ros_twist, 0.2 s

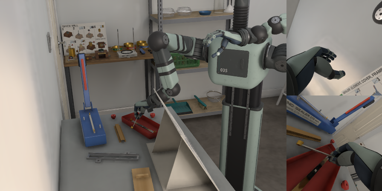R 335 -397 41, 1 -26 -96, -8 -96 26, 0, tips 13 38 104, 19 43 105, 5 42 106, -8 36 47. L 434 4 452, 59 -50 -64, -49 40 -77, 49, tips 12 -8 104, 17 -70 105, 4 -70 105, -11 -71 102. Base. Camera 1567 433 755, -78 -50 -37, -53 85 -4

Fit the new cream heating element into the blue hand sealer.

right_twist: {linear: {x: -0.001, y: -0.009, z: -0.020}, angular: {x: -0.29, y: -0.09, z: -0.05}}
right_gripper: {position: 0.000}
right_thumb: {thumb_x: 0.000, thumb_y: 0.000, thumb_z: 0.000}
right_index: {index_x: 0.000, index_y: 0.000, index_z: 0.000}
right_middle: {middle_x: 0.000, middle_y: 0.000, middle_z: 0.000}
right_ring: {ring_x: 0.000, ring_y: 0.000, ring_z: 0.000}
left_twist: {linear: {x: 0.000, y: 0.000, z: 0.000}, angular: {x: 0.00, y: 0.00, z: 0.00}}
left_gripper: {position: 0.049}
left_thumb: {thumb_x: 0.000, thumb_y: 0.000, thumb_z: 0.000}
left_index: {index_x: 0.000, index_y: 0.000, index_z: 0.000}
left_middle: {middle_x: 0.000, middle_y: 0.000, middle_z: 0.000}
left_ring: {ring_x: 0.000, ring_y: 0.000, ring_z: 0.000}
cmd_vel: {linear: {x: 0.000, y: 0.000}, angular: {z: 0.00}}
